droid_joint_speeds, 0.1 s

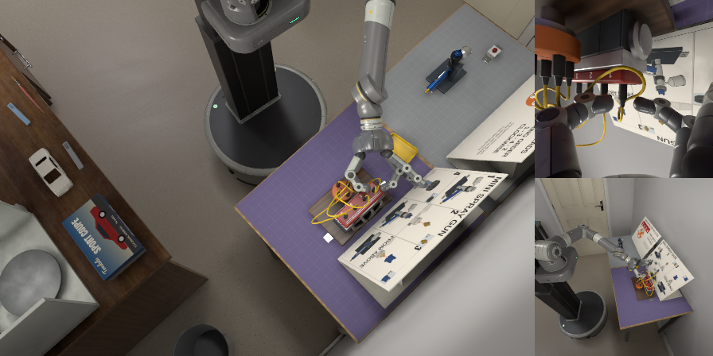R joints -76 101 -76 118 -33 -25 58, 708 -12 116, 78 -47 -42, 51 86 0, 26, tips 0 -26 158, 30 122 160, 0 23 160, -30 125 157. Torso joints 842. Base. Camera 903 -377 1388, -30 10 -95, 56 82 -9

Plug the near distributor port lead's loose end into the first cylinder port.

[-0.27, -0.23, -0.04, 0.29, -0.21, 0.02, 0.02, 0.83, 0.000, 0.000, 0.000, 0.000, 0.000, 0.000, 0.000, 0.000, 0.000, 0.000, 0.000, 0.000, -0.014, 0.000, 0.000, 0.00]
